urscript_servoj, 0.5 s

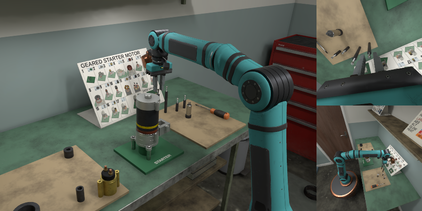R joints 21 10 82 0 87 0, 717 -251 153, 0 -1 -100, 35 94 0, 23. Base. Camera 8 739 654, 52 -73 -44, -80 -59 4
servoj([0.3644, 0.1752, 1.4373, -0.0033, 1.5202, -0.0024])
rq_move(201)
set_base([0.000, 0.000, 0.0000])

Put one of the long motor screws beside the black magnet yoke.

servoj([0.3646, 0.1783, 1.4138, -0.0027, 1.5425, -0.0027])
rq_move(254)
set_base([0.000, 0.000, -0.0001])
